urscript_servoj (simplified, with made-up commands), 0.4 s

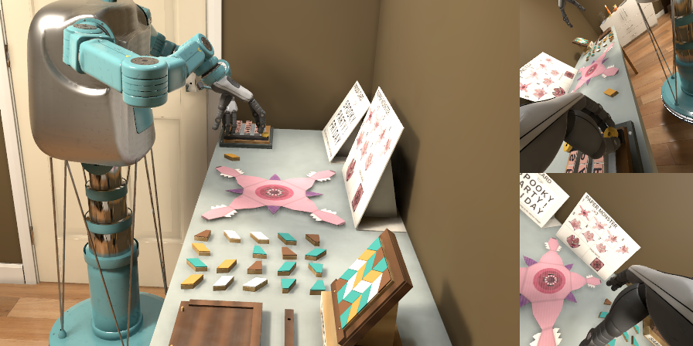R joints 88 54 -84 137 50 -88 82, 419 -182 257, 0 0 -100, 100 0 0, 96, tips 15 -12 123, 21 106 124, 4 106 125. L joints -14 66 -1 101 98 -56 -68, 337 392 56, 0 1 -100, -44 90 1, 17, tips 17 -30 124, 23 -61 125, 7 -63 125. Torso joints 361. Base. Camera 534 -1653 733, -3 92 -38, 100 5 3
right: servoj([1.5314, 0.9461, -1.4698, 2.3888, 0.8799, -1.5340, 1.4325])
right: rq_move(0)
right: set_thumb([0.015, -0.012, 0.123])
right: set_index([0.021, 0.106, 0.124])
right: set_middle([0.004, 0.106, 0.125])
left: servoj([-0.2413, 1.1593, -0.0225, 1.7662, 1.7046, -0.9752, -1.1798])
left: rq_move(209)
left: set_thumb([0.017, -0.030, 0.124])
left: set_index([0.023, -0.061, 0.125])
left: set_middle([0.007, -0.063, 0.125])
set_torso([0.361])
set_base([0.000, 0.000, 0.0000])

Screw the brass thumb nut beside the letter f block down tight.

right: servoj([1.5315, 0.9472, -1.4692, 2.3891, 0.8804, -1.5330, 1.4320])
left: servoj([0.3344, 1.0239, -0.4029, 1.4804, 1.6679, -1.6111, -1.8750])
left: rq_move(249)
left: set_thumb([0.015, -0.039, 0.122])
left: set_index([0.023, -0.058, 0.123])
left: set_middle([0.006, -0.059, 0.123])
set_base([0.000, 0.000, -0.0001])
